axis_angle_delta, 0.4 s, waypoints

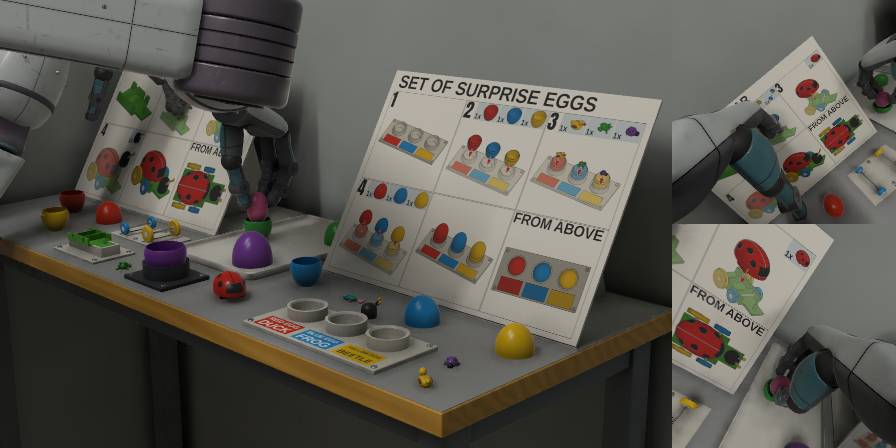R 749 33 76, 0 1 -100, 98 18 0, 21, tips 22 36 154, 34 78 154, 9 78 155. L 673 304 182, 0 0 -100, -100 0 0, 119, tips 21 13 152, 30 -130 154, 6 -130 154. Camera -27 -1413 464, 52 82 -26, 84 -54 -1

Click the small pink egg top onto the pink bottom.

right position: 0.0 0.0 -2.0; gripper: 0.5; thumb: 0.0 0.8 -0.2; index: -0.1 -0.4 -0.1; middle: 0.0 -0.5 -0.2
left position: 0.0 0.0 0.0
